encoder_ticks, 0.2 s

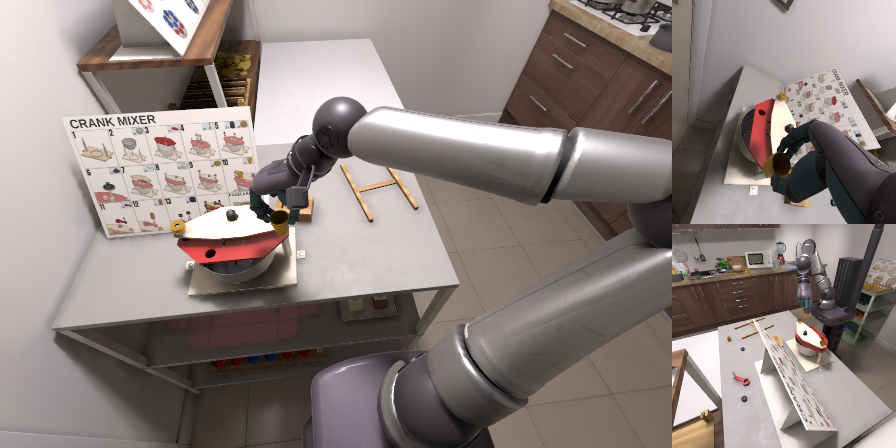R joints 66 35 111 112 -22 46 -19, 382 211 208, 2 1 -100, 38 92 2, 29, tips 14 24 124, 23 69 125, 6 67 125, -10 43 56, -22 42 51. Torso joints 615. Base. Camera 16 144 634, 62 -7 -78, -11 -99 0
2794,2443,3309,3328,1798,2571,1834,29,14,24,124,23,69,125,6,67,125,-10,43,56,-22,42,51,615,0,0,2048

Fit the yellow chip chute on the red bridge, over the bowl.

2577,2431,3199,3276,1811,2552,1799,14,14,35,122,23,65,124,6,60,123,-10,42,56,-22,42,51,615,0,0,2048
